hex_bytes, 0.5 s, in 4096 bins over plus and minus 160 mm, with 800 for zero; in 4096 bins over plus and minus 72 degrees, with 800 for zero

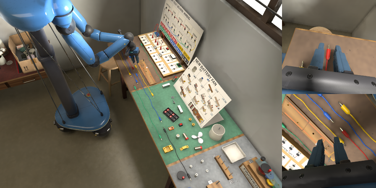R -38 1235 1279, 22 96 -14, -94 25 23, 25. L -184 1289 1597, -28 64 71, 93 0 36, 25. Base. Camera 1339, 0 80 61, 100 0 0

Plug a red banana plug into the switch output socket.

800800800800800800BB075D8228A67DF80181DC8A800800800
